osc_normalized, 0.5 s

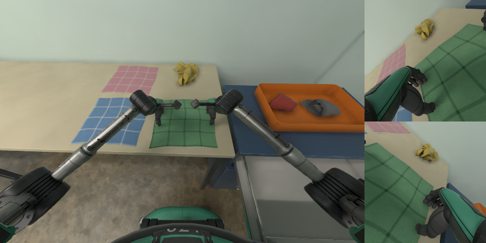R 534 -129 801, -1 -1 -100, 100 -1 -1, 55, tips 15 12 124, 21 82 125, 4 82 125, -13 83 122, -27 85 109. L 531 104 800, -1 0 -100, -100 1 1, 56, tips 15 -11 125, 21 -82 125, 4 -82 125, -12 -83 121, -28 -85 109. Base. Head 0 45. Camera 136 0 1284, 61 0 -79, 0 -100 0

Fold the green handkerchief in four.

[-0.005, 0.000, -0.037, 0.000, 0.000, 0.000, -0.15, 0.000, 0.000, 0.000, 0.000, 0.000, 0.000, 0.000, 0.000, 0.000, 0.000, 0.000, 0.000, 0.000, 0.000, 0.000, -0.004, -0.001, -0.035, 0.000, 0.000, 0.000, -0.17, 0.000, 0.000, 0.000, 0.000, 0.000, 0.000, 0.000, 0.000, 0.000, 0.000, 0.000, 0.000, 0.000, 0.000, 0.000, 0.000, 0.000, 0.000, 0.000, 0.000]
